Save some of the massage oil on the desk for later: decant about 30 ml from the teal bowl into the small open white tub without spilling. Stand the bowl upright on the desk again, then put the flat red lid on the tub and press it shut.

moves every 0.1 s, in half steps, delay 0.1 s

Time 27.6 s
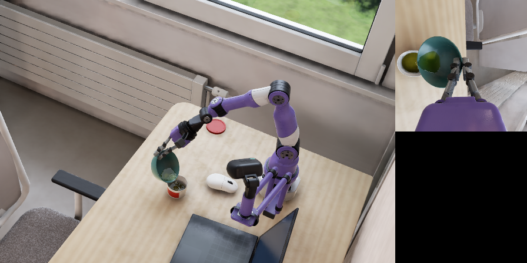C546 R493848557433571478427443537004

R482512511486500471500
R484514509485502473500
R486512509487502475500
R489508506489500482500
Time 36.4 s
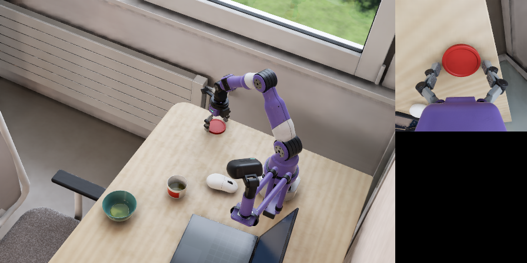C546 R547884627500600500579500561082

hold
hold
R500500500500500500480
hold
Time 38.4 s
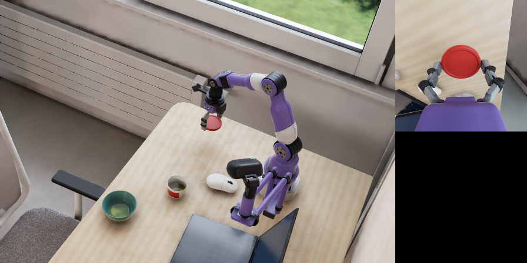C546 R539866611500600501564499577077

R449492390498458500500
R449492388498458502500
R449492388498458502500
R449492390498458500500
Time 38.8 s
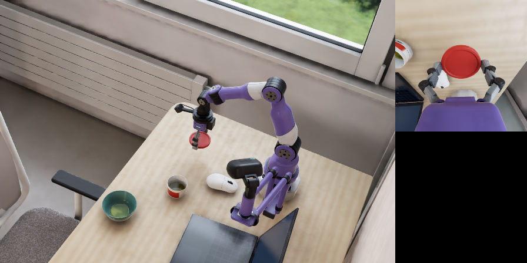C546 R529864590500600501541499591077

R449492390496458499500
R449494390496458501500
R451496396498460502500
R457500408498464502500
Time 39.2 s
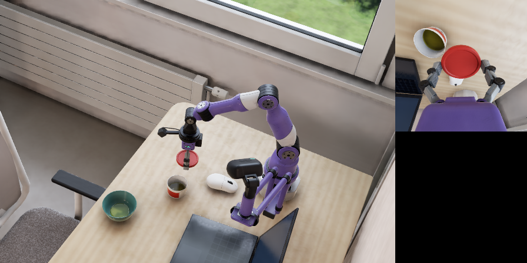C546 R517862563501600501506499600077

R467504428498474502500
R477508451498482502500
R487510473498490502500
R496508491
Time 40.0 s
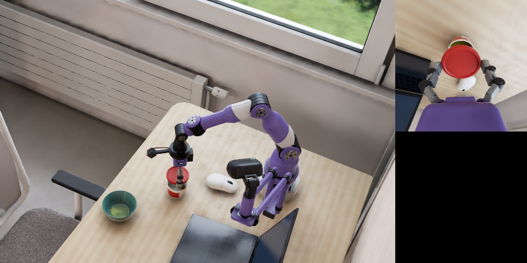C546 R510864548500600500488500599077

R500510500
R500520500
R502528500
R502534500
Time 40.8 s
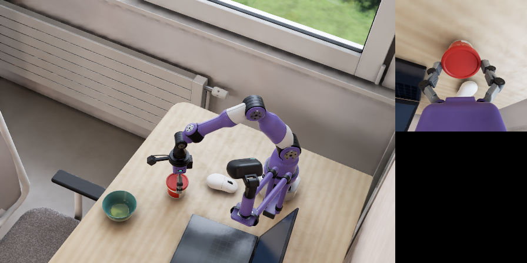C546 R510873548500600500488500599077

R500514500
R500514500
R500516500
R500516500
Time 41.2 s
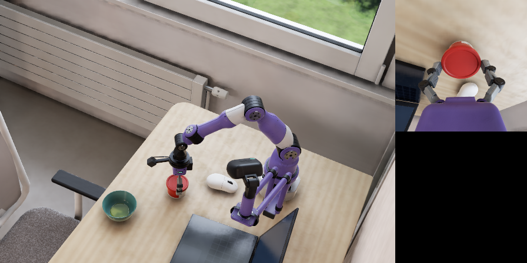C546 R510875548500600500488500599077

R500518500
hold
R500516500
hold
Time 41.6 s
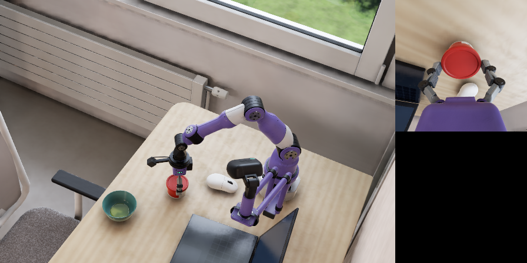C546 R510875548500600500488500599078

hold
R500508500
R500502500500498498510
R500500500
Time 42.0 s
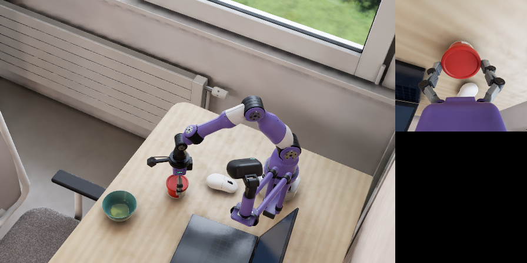C546 R510875548500600500488500599077

R500500500500500500500
hold
R500500500
hold
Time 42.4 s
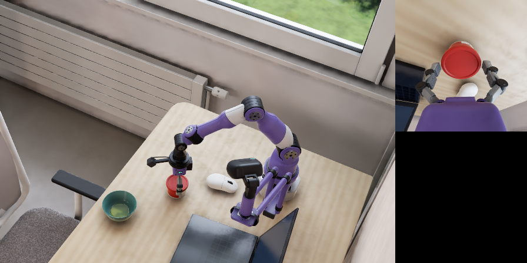C546 R510875548500600500488500599082

hold
R500492500
R500482500
R500468500
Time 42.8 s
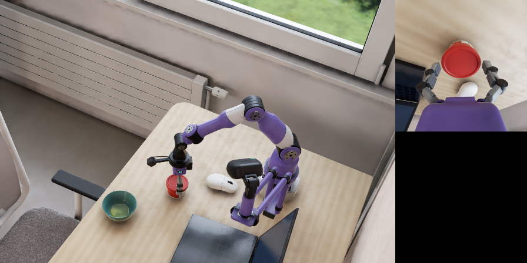C546 R510874548500600500488500599082

R500456500
R500444500
R500438500
R500442500
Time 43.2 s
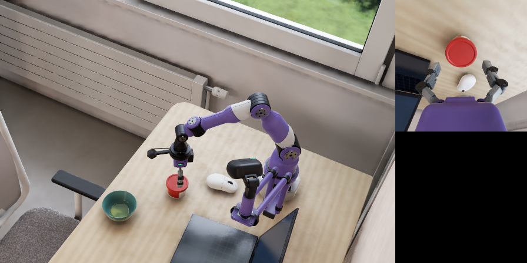C546 R510864548500600500488500599082

R500450500
R498464500
R500480500
R500492500
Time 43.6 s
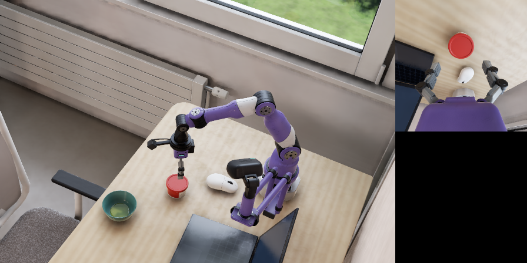C546 R510853548500600500488500599082

hold
R500500500
hold
hold
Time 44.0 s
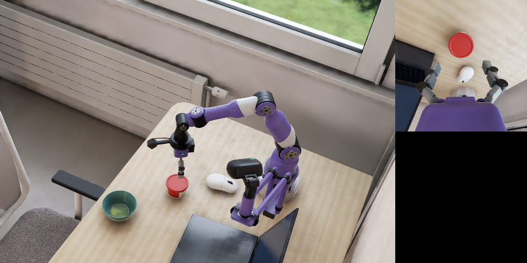C546 R510852548500600500488500599082

hold
hold
hold
hold
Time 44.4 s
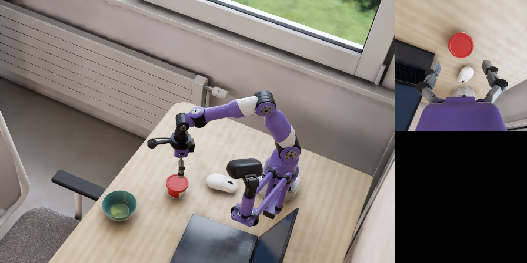C546 R510852548500600500488500599082

hold
hold
hold
hold
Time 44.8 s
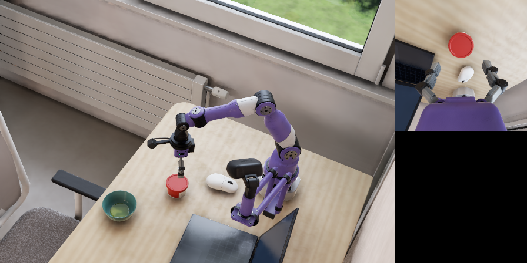C546 R510852548500600500488500599082

hold
hold
hold
hold
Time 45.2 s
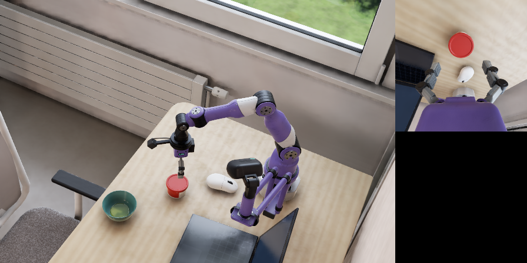C546 R510852548500600500488500599082

done
